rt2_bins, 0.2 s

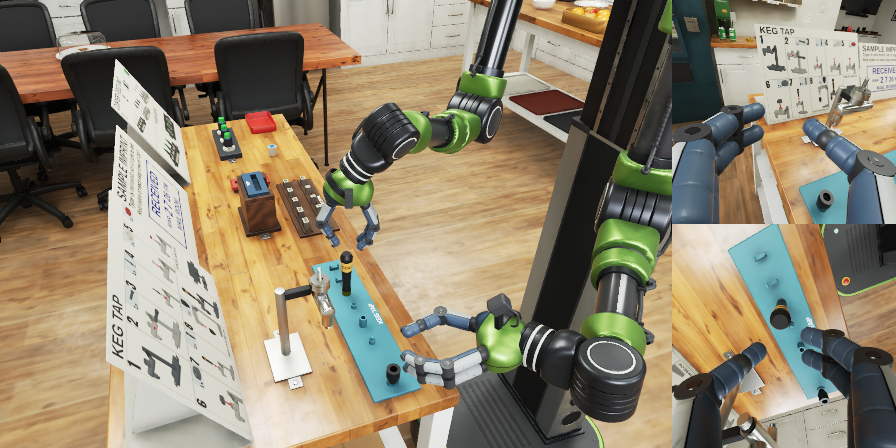R 512 17 161, 0 0 -100, -96 28 0, 32, tips 0 -25 145, 12 24 147, -12 24 146. L 515 331 205, 92 -34 -17, -34 -94 0, 36, tips 0 27 145, 12 -26 147, -12 -26 146. Base. Camera 738 746 735, -22 -79 -57, -96 28 -1

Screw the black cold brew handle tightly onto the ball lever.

0 127 127 124 128 129 133 191 128 128 128 128 128 128 128 128 128 128 128 128 128 128 128 182 128 128 128 128 128 128 128 128 128 128 128 128
